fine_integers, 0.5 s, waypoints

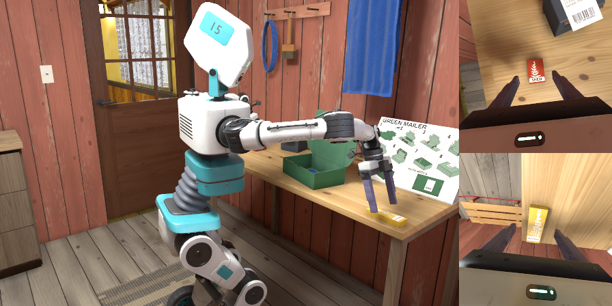R 532 -410 810, 7 -33 -94, 98 20 0, 105. L 503 551 835, 34 6 -94, 18 -98 0, 89. Base. Camera -404 -1256 1357, 36 89 -29, 92 -38 -1
53194,-41049,80979,18041,22131,-3154,10488,50325,55130,83468,-30471,-2780,-5415,8918,0,0,0

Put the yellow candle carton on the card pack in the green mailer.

53322,-42274,77771,18028,22130,-3127,8028,50315,55148,83468,-30473,-2785,-5419,8918,-24,-2,2
